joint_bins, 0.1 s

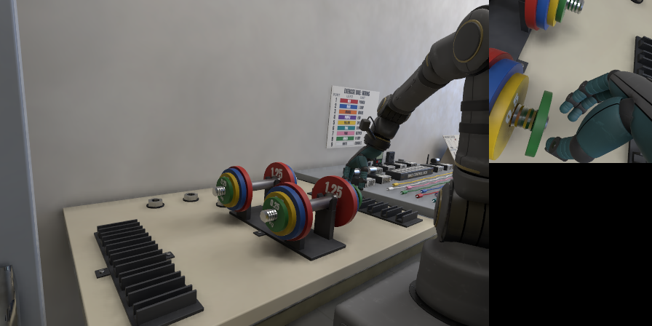R joints 67 -11 30 124 28 60 -25, 343 -101 118, -28 40 -87, 88 -25 -40, 29, tips 13 18 105, 20 60 105, 6 60 105. Torso joints 452. Base. Camera -78 557 301, 80 -57 -18, -57 -82 4

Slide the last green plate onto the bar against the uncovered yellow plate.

126 126 129 132 130 125 129 95 128 128 128 128 128 128 128 128 128 128 128 128 128
